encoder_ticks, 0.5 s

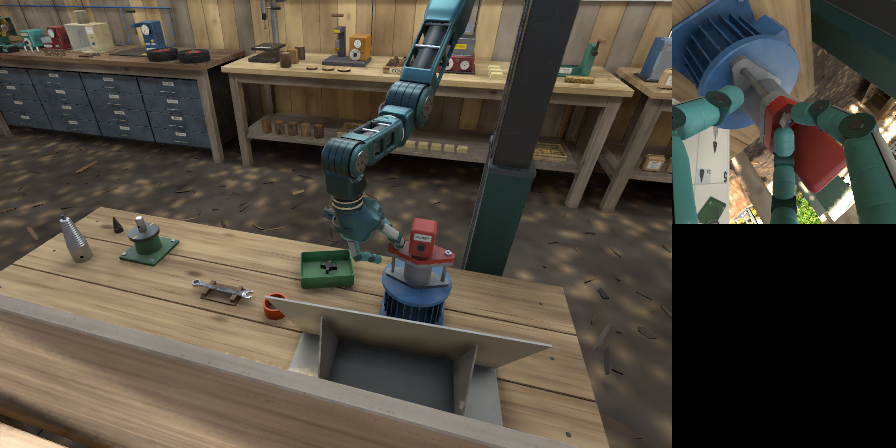R joints -77 39 53 2 -95 -144, 114 422 204, -53 -45 -72, -55 -47 69, 35, tips 0 -46 153, 14 8 153, -13 7 153. Torso joints 833. Base. Camera 3 1066 692, 29 -78 -56, -94 -34 -1
1176,2496,2647,2074,966,413,35,0,-46,153,14,8,153,-13,7,153,833,0,0,2048

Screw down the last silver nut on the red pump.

1248,2322,2954,2094,853,852,19,0,-45,152,7,5,151,-8,4,151,833,0,0,2048
